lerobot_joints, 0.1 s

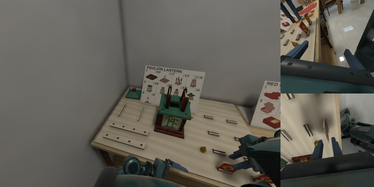R joints 70 127 -105 133 88 -52 122, 164 -436 116, 11 17 -98, -86 51 -1, 26. L joints 13 7 -66 97 73 -58 77, 163 -195 58, -44 -81 -39, -60 58 -55, 110. Torso joints 430. Base. Camera 113 -22 591, 76 -20 -62, -26 -97 0
{"right_j1.pos": 69.9, "right_j2.pos": 127.2, "right_j3.pos": -105.4, "right_j4.pos": 133.0, "right_j5.pos": 88.1, "right_j6.pos": -51.6, "right_j7.pos": 122.1, "right_grip.pos": 24, "left_j1.pos": 13.3, "left_j2.pos": 6.9, "left_j3.pos": -65.7, "left_j4.pos": 97.2, "left_j5.pos": 73.2, "left_j6.pos": -58.3, "left_j7.pos": 77.2, "left_grip.pos": 100, "t1.pos": 430.0, "forward.pos": 0.0, "left.pos": 0.0, "turn_left.pos": 0.0}

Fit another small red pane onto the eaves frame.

{"right_j1.pos": 69.7, "right_j2.pos": 125.4, "right_j3.pos": -107.9, "right_j4.pos": 131.8, "right_j5.pos": 86.3, "right_j6.pos": -49.3, "right_j7.pos": 122.9, "right_grip.pos": 21, "left_j1.pos": 13.4, "left_j2.pos": 6.8, "left_j3.pos": -65.7, "left_j4.pos": 97.1, "left_j5.pos": 73.2, "left_j6.pos": -58.3, "left_j7.pos": 77.2, "left_grip.pos": 100, "t1.pos": 429.9, "forward.pos": 0.0, "left.pos": 0.0, "turn_left.pos": 0.0}
